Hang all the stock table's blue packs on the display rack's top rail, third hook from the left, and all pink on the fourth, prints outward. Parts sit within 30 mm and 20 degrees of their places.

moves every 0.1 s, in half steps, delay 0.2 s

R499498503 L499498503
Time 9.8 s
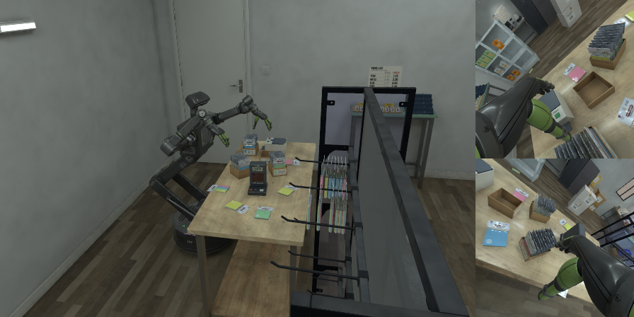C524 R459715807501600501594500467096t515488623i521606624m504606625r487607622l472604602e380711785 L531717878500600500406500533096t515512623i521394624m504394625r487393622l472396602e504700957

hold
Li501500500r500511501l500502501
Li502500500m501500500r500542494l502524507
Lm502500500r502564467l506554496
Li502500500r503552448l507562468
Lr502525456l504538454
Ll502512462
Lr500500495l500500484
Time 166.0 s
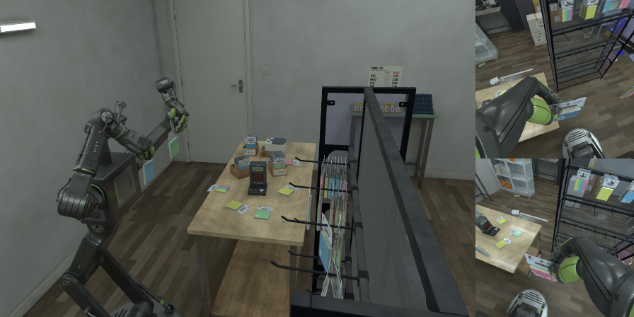C524 R404633570499588548597513478000t514539624i524552625m506551625r490543556l478541551e360645505 L422633643478587457403486521000t515461624i524450625m506449625r490457555l478458551e409643722

B526465500
B529461500
B532457500
B535454500
B537451500
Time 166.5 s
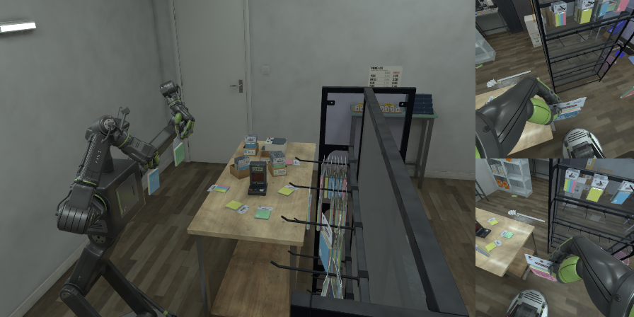C524 R415633546499588548597514478000t514539624i524552625m506551625r490543556l478541551e372645479 L432633619478587457403486521000t515461624i524450625m506449625r490457555l478458551e420643697

B539448500
B541446500
B542444500
Rt501508497 B543443499
B544442500
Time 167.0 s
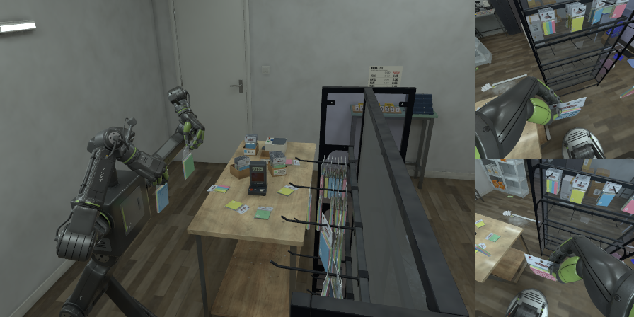C524 R430634513499587548597514478000t514539624i524552625m506551625r490543556l478541551e386645447 L447633586477588457403486521000t515461624i524450625m506449625r490457555l478458551e435643665

B545441500
B544441500
B544441499
B543443500
B543443500
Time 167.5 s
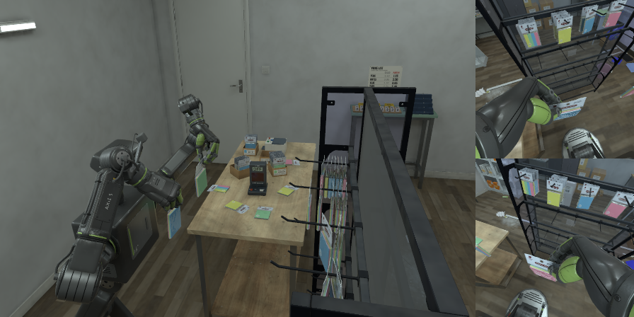C524 R446634476499587549596514478000t515539623i524552625m506551625r490543556l478541551e402645410 L464633549477588457403485521000t515461624i524450625m506449625r490457555l478458551e451643628

B541446500
B539448500
R497498503 B537450500
B536452500
B533457500
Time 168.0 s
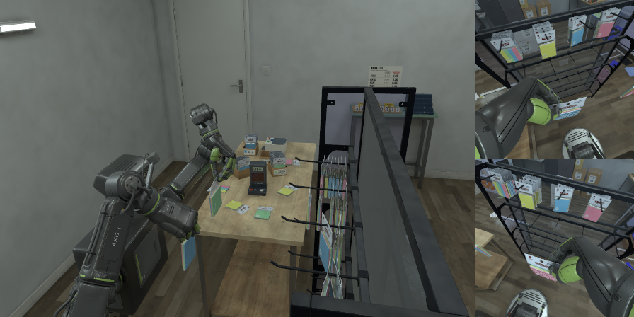C524 R461634443499587549596514478000t515539623i524552625m506551625r490543556l478541551e417645377 L478633515477588457403485521000t515461624i524450625m506449625r490457555l478458551e466643595

B530460500
B527463500
B524468500
B521472500
B517477500
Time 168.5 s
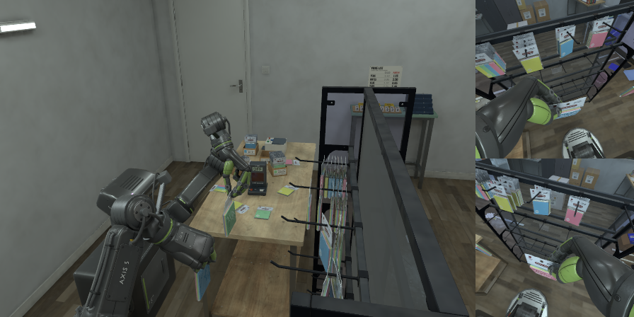C524 R471634418499587549596514478000t515539623i524552625m506551625r490543556l478541551e427644353 L489633491477588458403485521000t515461624i524450625m506449625r490457555l478458551e476643571

B514482500
B510487500
B506492500
hold
hold
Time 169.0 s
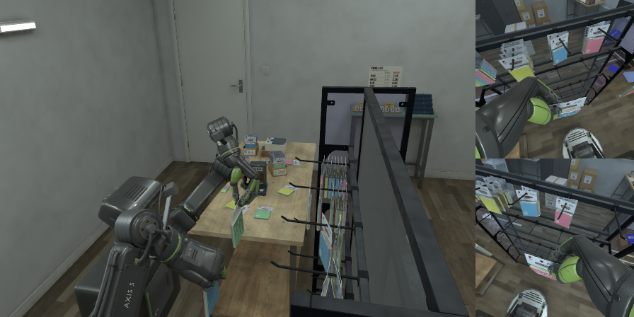C524 R476634408499587549596514478000t515539623i524552625m506551625r490543556l478541551e432644342 L494633480477588458403485521000t515461624i524450625m506449625r490457555l478458551e481643560

hold
hold
hold
hold
hold
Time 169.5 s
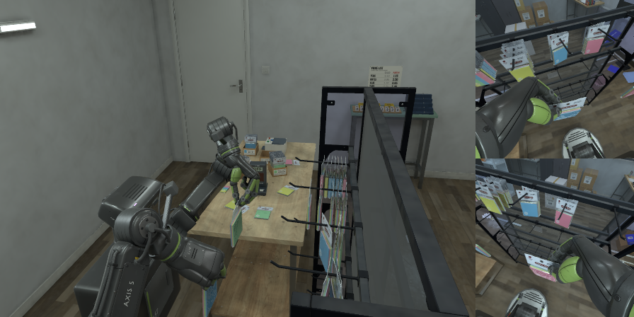C524 R476634409499587548596514478000t515539623i524552625m506551625r490543556l478541551e432645342 L493633481477588457403486521000t515461624i524450625m506449625r490457555l478458551e481643560

hold
hold
hold
hold
R512494497 L509494488
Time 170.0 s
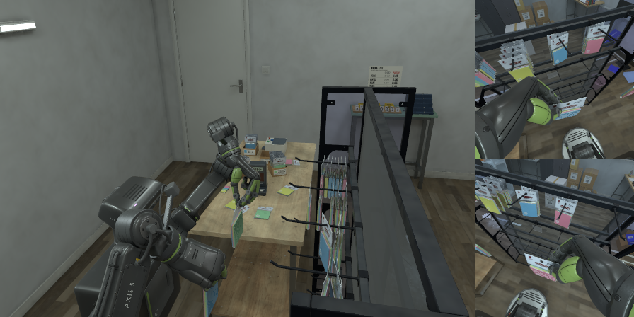C524 R476634408499587549596514478000t515539623i524552625m506551625r490543556l478541551e432645342 L493633481477588457403486521000t515461624i524450625m506449625r490457555l478458551e481643560

R527488494 L525488474
R545482492500502500500 L538482460500502500500
R555480489 L545478455
R557478489500502500500t499509498i499496498 L550478451500502498500
R555476489 L550478449
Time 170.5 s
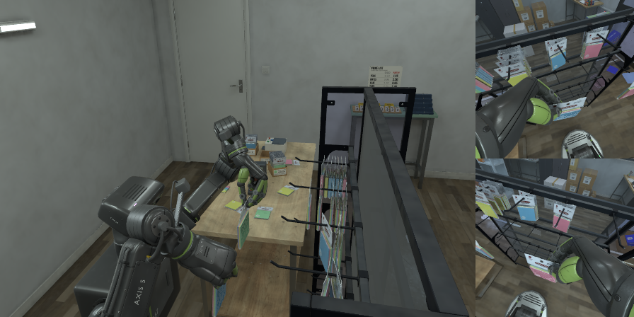C524 R485630407499587548596514477000t515539623i524552625m506551625r490543556l478541551e437643345 L501630473477588458404485523000t515461624i524450625m506449625r490457555l478458551e485640552

R553476490 L546476450498502499500
R553478490500502498500 L544476451
R543480492 L538480460
R532484495500502500500 L526484471
R516490498 L511490487
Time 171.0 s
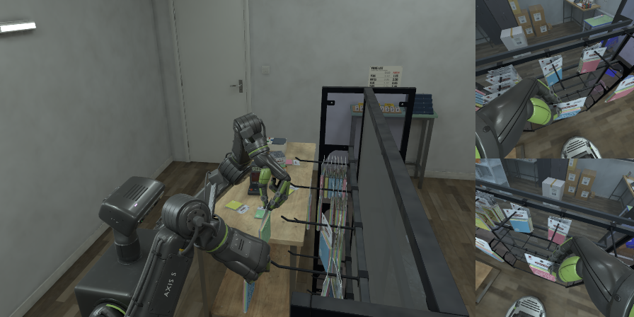C524 R500625404499587548596514476000t514539624i524552625m507551625r490543556l478541551e444640352 L515624460476587458404486524000t515461624i524450625m506449625r490457555l478458551e489635538

hold
L497498503
hold
L498498500500502500500
hold
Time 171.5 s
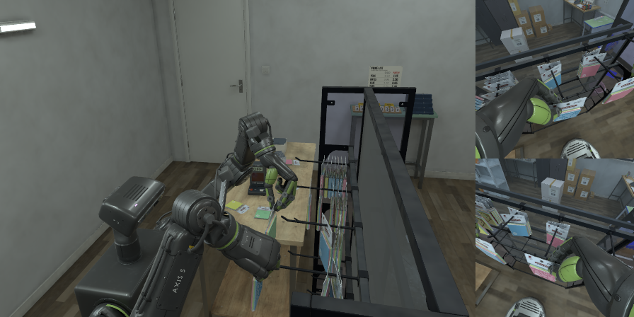C524 R502624403499587549596514475000t514539624i524552625m507551625r490543556l478541551e445639353 L516623458477587457404486524000t515461624i524450625m506449625r490457555l478458551e490634535

hold
hold
hold
R504504501500500498500 L506504501e500500502
R515512501 L516512498
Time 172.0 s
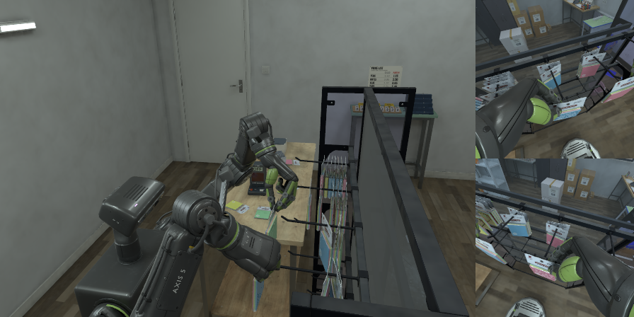C524 R502624403500587549596514475000t514539624i524552625m507551625r490543556l478541551e445639353 L517623458476587458404486525000t515461624i524450625m506449625r490457555l478458551e490634535

R520516499 L519514496
R518514498 L519514496500502500500
R514510497 L518512496
R511510495t501509496m499495497 L514510499
R511510495 L512510499
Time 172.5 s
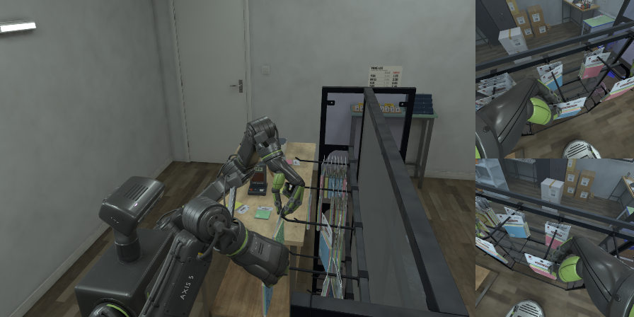C524 R507628403500587548596514476000t514539624i524551624m507551625r490543556l478541551e446641353 L522627457476588458404486526000t515461624i524451625m506448625r490457555l478458551e491636535

R513510495 L514512499
R508506498e498500499 L510508500
hold
R494496501
hold
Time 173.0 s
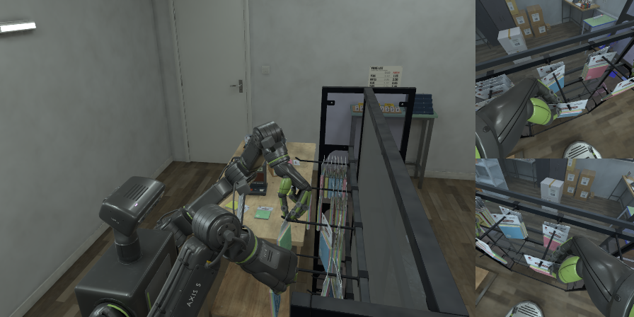C524 R510630401500587549596514475000t514539624i524551624m506551625r490543556l478541551e446642352 L526630456476587458404486526000t514461624i524451625m506448625r490457555l478458551e493638535

hold
hold
hold
hold
hold
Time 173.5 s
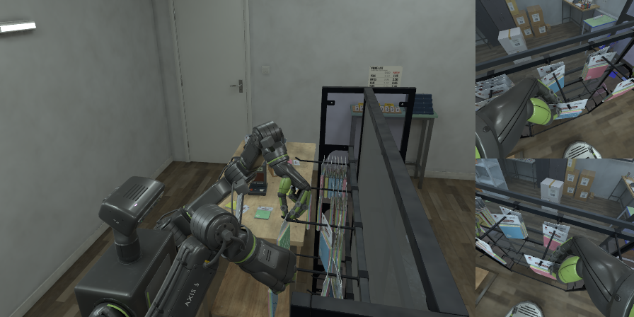C524 R510630401500587549596513475000t514539624i524552624m506551625r490543556l478541551e446642352 L525630456476588458404486526000t515461624i524451625m506448625r490457555l478458551e493638535

hold
R499498502
R504500499500502498500 L502500501500496498500
R512504497500506498500 L510502500500492498500
R521502495497516495500 L522502497499484494500
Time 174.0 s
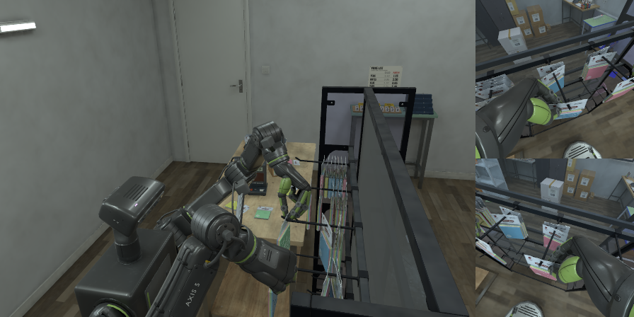C524 R511630401501588548596513475000t514539624i524552624m506551625r490543556l478541551e446642352 L525630456477588458404487525000t515461624i524451625m506448625r490457555l478458551e493638535

R529500493496526491500 L529500493497474488500
R533500492495530487500 L531500493499470486500
R535500492495528489500 L533500492499472488500
R539500491496518493500 L540500489499482494500
R546500487i499498499 L546500487e504498474
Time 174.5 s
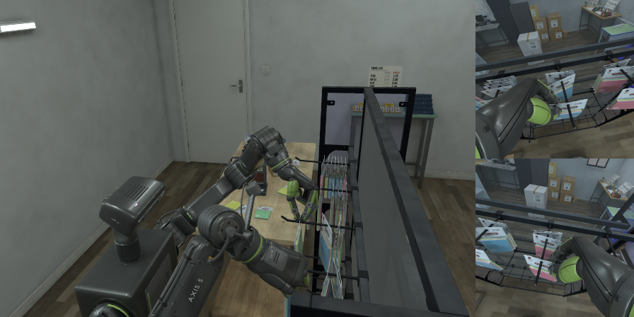C524 R520631399518588543589504454000t514539624i524551624m506551625r490543556l478541551e447641353 L534631454494588453400495503000t515461624i524451625m506448625r490457555l478458551e492637533

R550502486 L550502486
R548502487 L547500489500500498500
R539500489 L537500490
R525498492 L525498492
R511498495 L511498495
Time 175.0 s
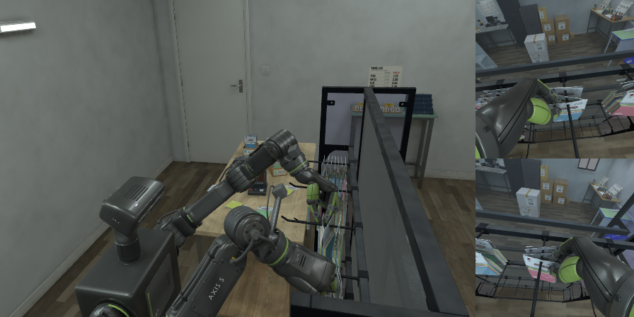C524 R532632396520588542588503452000t514539623i523552624m506551625r490543556l478541551e452641357 L547631451496588453400496501000t514461624i524451625m506448625r490457555l478458551e494636527

hold
hold
hold
R498498499
Lt503488496m500506497
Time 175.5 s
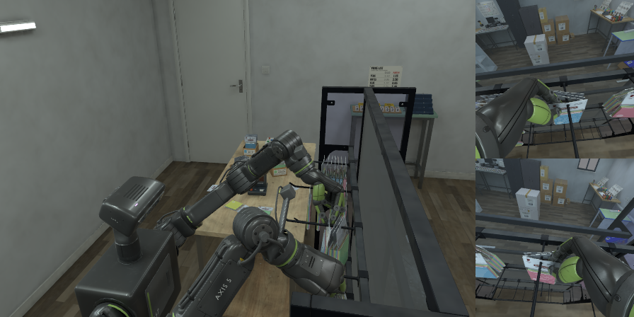C524 R535632395520588542588503452000t514539623i523552624m506551625r490543556l478541551e454641359 L549631450497588453400497501000t514461623i524451625m506448625r490457555l478458551e494637524

L498498499
L497498497
hold
hold
hold
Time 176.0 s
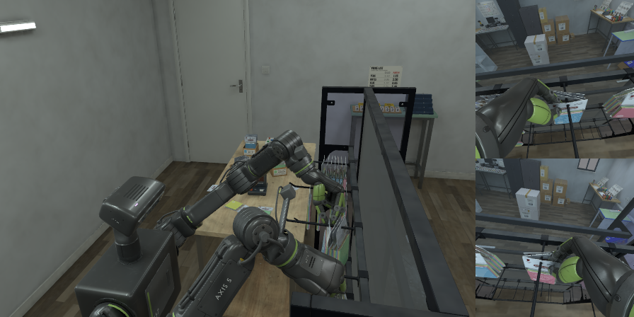C524 R535632395520588542588503452000t514539623i523552624m506551625r490543556l478541551e454641359 L550631450497588453400496500000t515461624i524451625m507448625r490457555l478458551e494637524

R494498499t500507498i500499500m500495498 L494498499t503491497i498504499m499504498
R490498500t500502499m500498499 L490498500t501497499i499501499m500502499
R488498501t500499500i500501500m500501500 L488498501t500501500i500499500m500499500
R488498501t500497500i500503500m500503500 L488496501t500503500i501496500m500497500
R488490494t500495500i500505500m500505500 L491490506t500504500i501495500m500494500
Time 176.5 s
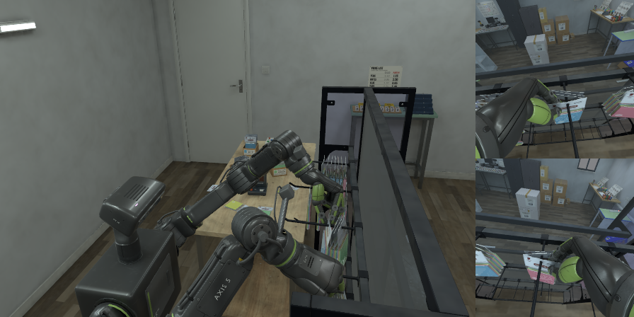C524 R534632396520588542588503452000t515538624i523553625m506552625r490543556l478541551e453641358 L549631451497588453400496500000t514463624i523451625m507448625r490457555l478458551e494637525

R489482488t500491500i500509500m500511500r500498504l500499502 L495482513t501510500i501483500m500489500r500502504l500502504
R486476483t500494501r500499504l501498505 L495474524m500491500l500501503
R478472483i500506501r500498507l500499504 L487470532500502502500t501504500i500488499r500502507l501502506
R447478494500494502500e474492484 L454478539501506504500t500499500i500496499r500500504l501500503
R415486505503488505500r500500504l500500502e462500468 L419490541501510504500r500500502l500500503
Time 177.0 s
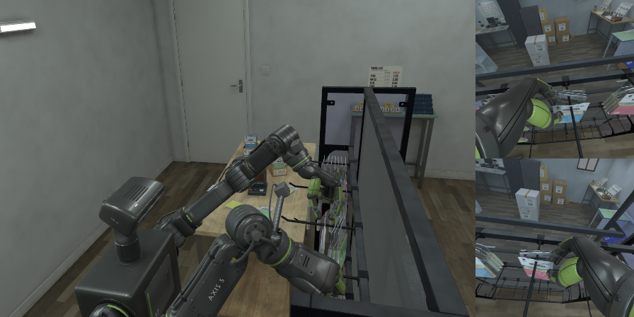C524 R530628392520588542588503452017t514530624i523562625m506563625r490541560l478540555e451640358 L547627455496588453400496501021t515472624i524436625m506436625r490459560l478460554e493635526

R396494514503484505500r500500502e460508462 L399494542501512504500i500501500r500500502l500500502e482504566
R393498518503484505500r500500502e463512465 L396498540501514506500r500500502e481504560
R399504523501484506500l500500502e466512469 L401506543502514508500
R404510530501484506500r500500502 L406512546502512508500r500500502l500500501
R409516540502486508500 L409518550501510506500
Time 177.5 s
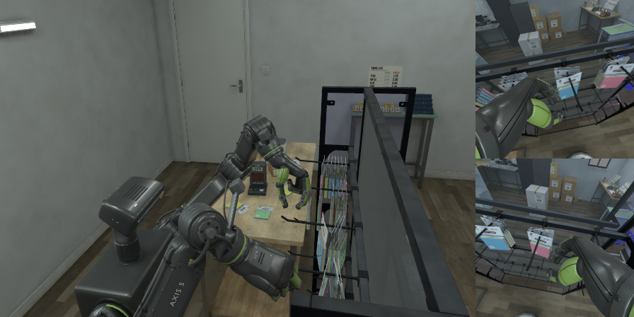C524 R505627395511588546593508464018t514530625i523563626m506564625r490541565l478540557e440641349 L522626466487588454401492512019t515470624i524437625m506436625r490459564l478460558e488636543

R409520543504486507500l501500501 L409522552501510506500
R414520545503488505500 L415520548501510506500r500501501l501501501
R423518538501490506500 L422518543501510506500
R439512528501490504500l500499501e482500492 L438514533501508504500
R457508520 L458508522501506504500
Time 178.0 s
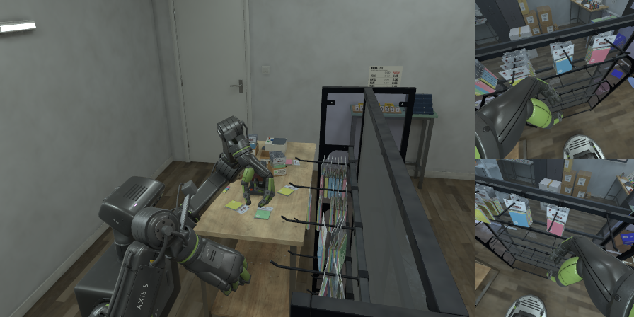C524 R482632405502588548596513474018t514530625i523563626m506564625r490541566l479540559e434645343 L499632478480588456403488520019t515470624i524437625m506436625r490460566l479461560e483642557

R478504509500496502500 L478504511
hold
hold
hold
hold
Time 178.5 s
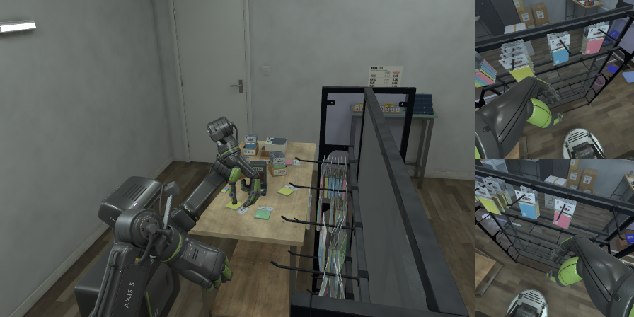C524 R476633408499587549596514477018t514530625i523563626m506564625r490541566l479539560e432644342 L493633482477588457404486522019t515470624i524437625m506436625r490460566l479461560e482644560

hold
B498502500
B495506500
B491512500
R494496510500500500500 B487517500
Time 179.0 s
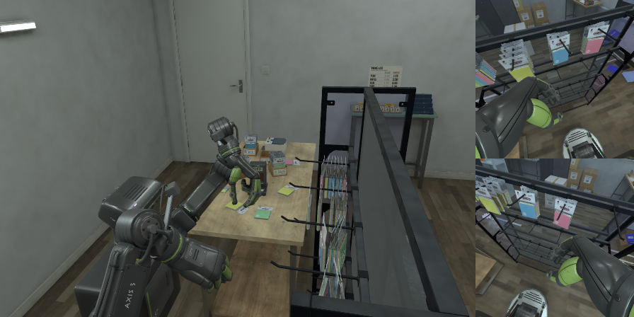C524 R476634408499587549596514477018t514530625i523563626m506564625r490541566l479539560e432644344 L493633482477588458404486523019t515470624i524437625m506436625r490460566l479461560e481644562

R494496512 B483522500
B480527500
B477531500
B473535500
B470539500
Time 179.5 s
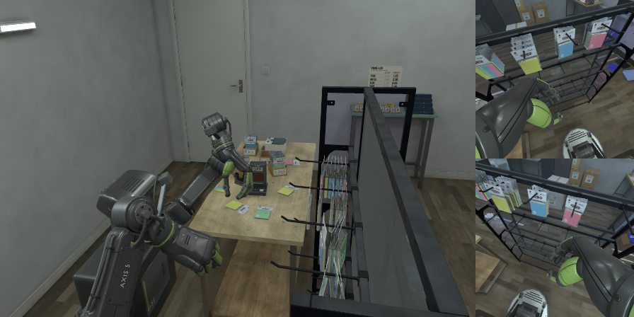C524 R469633424499587549596514478018t514530625i523563626m506564625r490541566l479539560e425644358 L486633497477588457404486523019t515470624i524437625m506436625r490460566l479461560e474644576

B467543499
B465546499
B463549500
B461552500
B459554500
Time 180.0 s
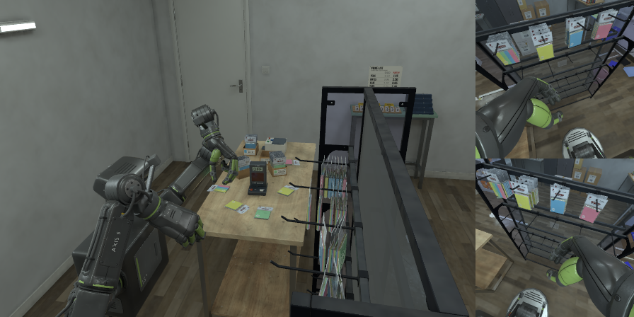C524 R456633450499587549596514477018t514530625i523563626m506564625r490541566l479539560e413644385 L474633524477588457404486523019t515470624i524437625m506436625r490460566l479461560e462644603

B458555499
B456557500
B456558500
B456558500
B456558499
